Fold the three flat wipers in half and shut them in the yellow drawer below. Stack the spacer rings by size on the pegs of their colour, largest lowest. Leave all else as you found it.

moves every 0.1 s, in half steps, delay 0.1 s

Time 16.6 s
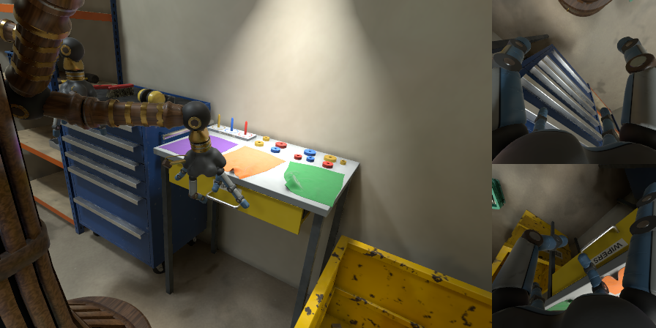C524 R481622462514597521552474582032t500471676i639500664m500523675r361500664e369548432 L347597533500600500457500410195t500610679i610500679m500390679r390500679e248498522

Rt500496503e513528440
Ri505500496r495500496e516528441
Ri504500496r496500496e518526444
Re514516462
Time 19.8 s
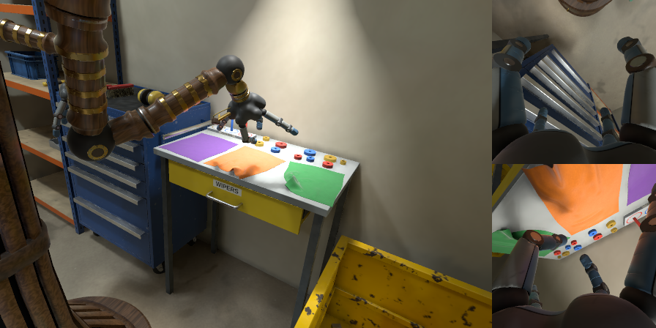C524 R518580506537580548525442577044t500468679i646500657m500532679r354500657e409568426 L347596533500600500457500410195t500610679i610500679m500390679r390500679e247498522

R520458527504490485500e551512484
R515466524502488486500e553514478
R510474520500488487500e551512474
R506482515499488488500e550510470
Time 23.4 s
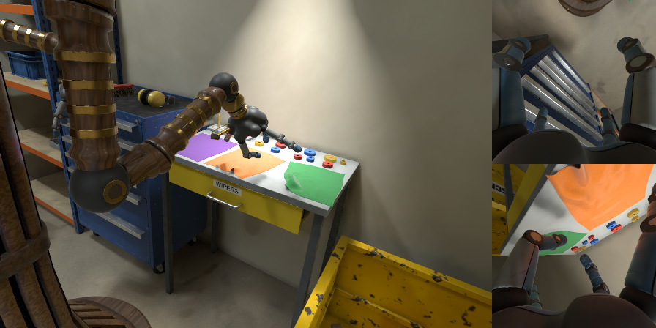C524 R522589492548576545537436567044t500468679i646500657m500532679r354500657e435574380 L347597533500600500457500410195t500610679i610500679m500390679r390500679e247498522

R463524468510498500500
R453530460513496500500
R449534456514494502500
R448534457516494501500
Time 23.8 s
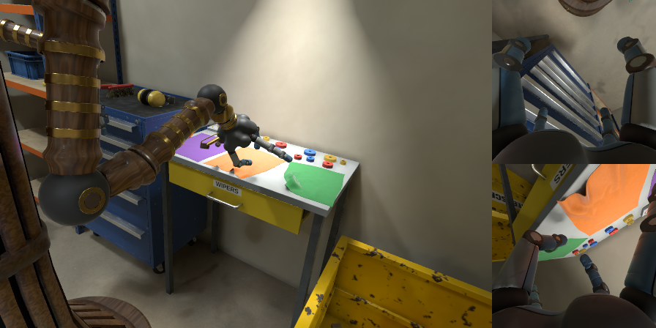C524 R513595485546572551537432563044t500468679i646500657m500532679r354500657e431570364 L347596533500600500457500410195t500610679i610500679m500390679r390500679e247498522

R448534457514496499500
R449534458513496500500
R449534458514494502500
R450536460514494502500
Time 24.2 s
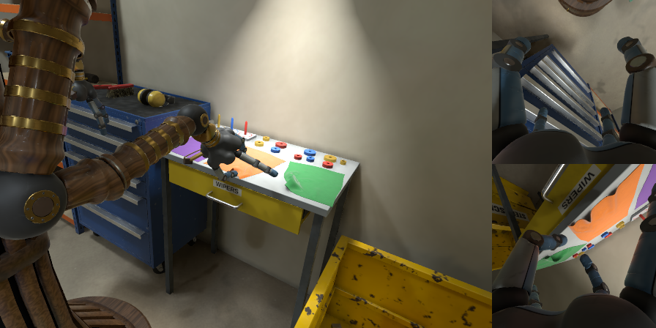C524 R501602477545567560535426557044t500468679i646500657m500532679r354500657e424561344 L347596533500600500457500410195t500610679i610500679m500390679r390500679e248498522

R454542465514496499500
R461548472513496498500
R468556481514496495500
R473562490514498492500
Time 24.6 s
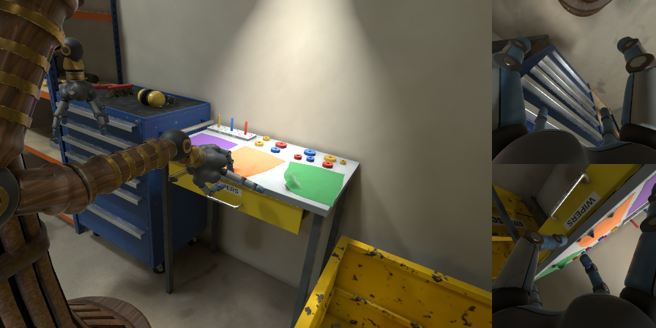C524 R492611470543560567532420550044t500468679i646500657m500532679r354500657e417553331 L347596533500600500457500410195t500610679i610500679m500390679r390500679e248498522

R476568495514500492500
R479570498514500492500
R480570500514500492500
R485568504514500492500
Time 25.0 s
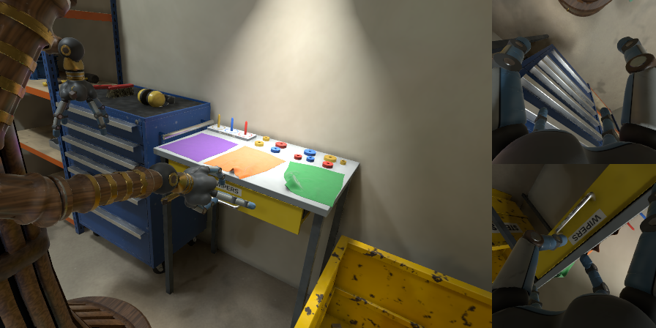C524 R486626470547550573527413542044t500468679i646500657m500532679r354500657e407552334 L347597533500600500457500410195t500610679i610500679m500390679r390500679e248498522

R494564512511498494500
R504556519508498497500
R511542522
R513528520
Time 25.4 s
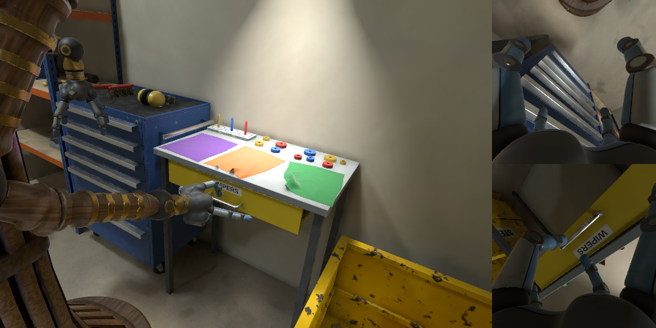C524 R486639474549542577523409535044t500468679i646500657m500532679r354500657e403557343 L347597533500600500457500410195t500610679i610500679m500390679r390500679e248498522

R508512511
hold
hold
hold
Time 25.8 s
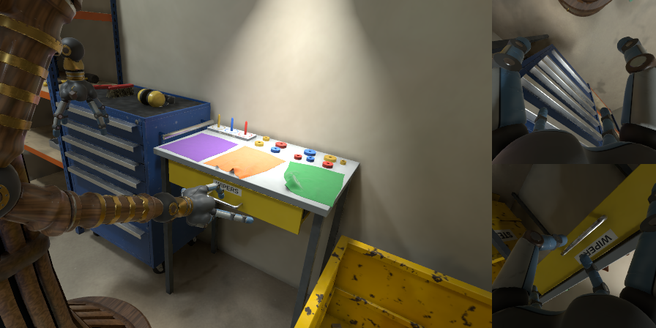C524 R487642476548542577523409535044t500468679i646500657m500532679r354500657e405559346 L347597533500600500457500410195t500610679i610500679m500390679r390500679e248498522

hold
R503502500t500505500m500495500
R504504505
R505504506t500505500m500494500
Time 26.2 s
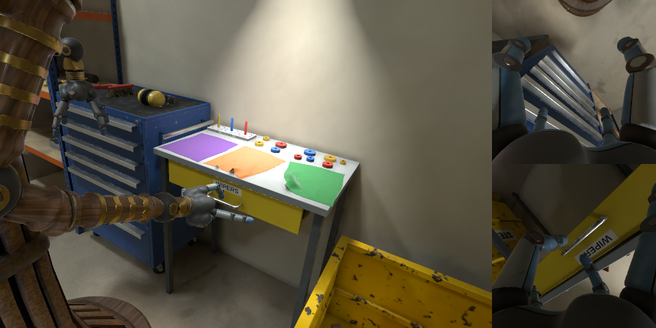C524 R487642477548542577523409535042t500469679i646500657m500531679r354500657e406560347 L347597533500600500457500410195t500610679i610500679m500390679r390500679e248498522

R505504506t500502499m500497499
R506504505t500507497i496500503m500490495r504500503
R508504507t500502500i500500501m500498500r500500501
R506504508t500503499i499500501m500494498r501500501
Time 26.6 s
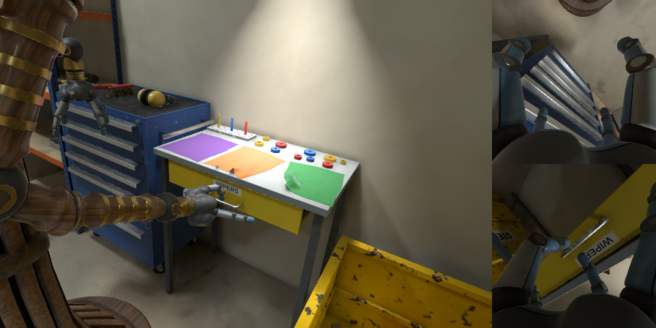C524 R488643478548542577523409535029t500475678i645500658m500524678r355500658e407561348 L347597533500600500457500410195t500610679i610500679m500390679r390500679e248498522

R505504506t500507497i495500504m500489495r505500504
R505504506t500498501i501500499m500502501r499500499
R508504507t500501500i501500500m500499500r499500500
R506504508t500495503i504500497m500508504r496500497
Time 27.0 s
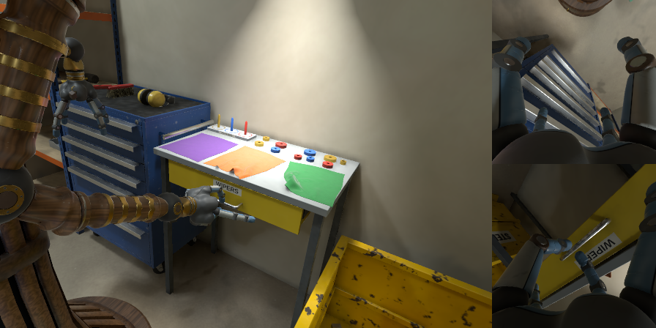C524 R490644481548542577523409535020t500479677i643500660m500518676r357500660e408562350 L347597533500600500457500410195t500610679i610500679m500390679r390500679e248498522

R505504506
R505504506t500498501
R506504505
R506504505499500498500
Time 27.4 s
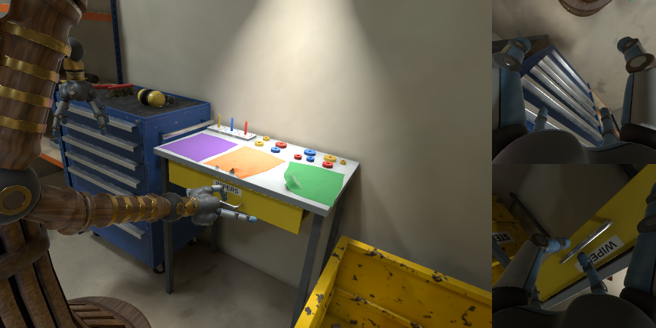C524 R491645483548542577523409535027t500476679i646500658m500523678r354500658e409563352 L347597533500600500457500410195t500610679i610500679m500390679r390500679e248498522

R506504508
R506504508
R506504505
R505504504
